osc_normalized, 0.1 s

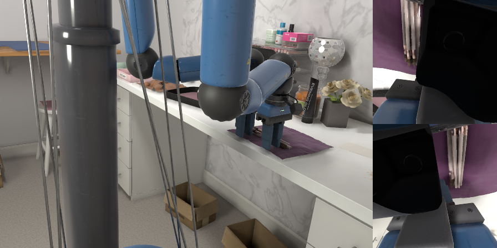R 387 -76 773, 4 0 -100, 100 1 4, 26. L 383 39 770, 3 0 -100, -100 -1 -3, 26. Base. Camera -302 -709 1126, 50 80 -32, 86 -51 6

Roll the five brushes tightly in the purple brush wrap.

[0.001, 0.006, -0.013, 0.000, 0.000, 0.000, 0.44, 0.000, 0.000, 0.000, 0.000, 0.000, 0.000, 0.46, 0.000, 0.000, 0.000]
